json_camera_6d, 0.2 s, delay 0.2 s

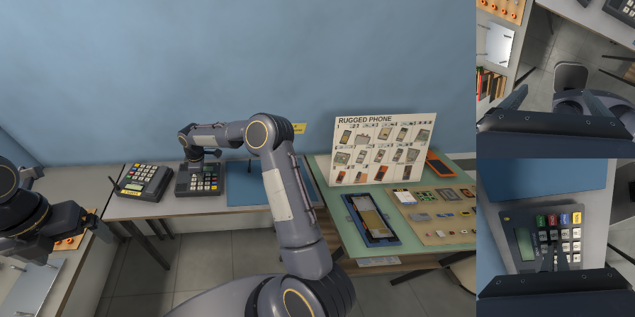R -159 77 816, 0 69 72, 5 72 -69, 6. L -333 183 396, 0 69 72, 94 -25 25, 110. Base. Camera 702, 0 -69 -72
{"right": {"position": [-0.159, 0.077, 0.816], "rotation": [0.999, -0.034, 0.032, 0.046, 0.721, -0.691], "gripper": 0.006}, "left": {"position": [-0.333, 0.183, 0.396], "rotation": [-0.355, -0.673, 0.650, 0.935, -0.254, 0.247], "gripper": 0.110}, "base": [0.000, 0.000, 0.000]}

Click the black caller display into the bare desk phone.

{"right": {"position": [-0.111, 0.063, 0.807], "rotation": [0.970, -0.177, 0.168, 0.244, 0.700, -0.671], "gripper": 0.040}, "left": {"position": [-0.333, 0.183, 0.396], "rotation": [-0.355, -0.673, 0.650, 0.935, -0.254, 0.248], "gripper": 0.110}, "base": [0.000, 0.000, 0.000]}
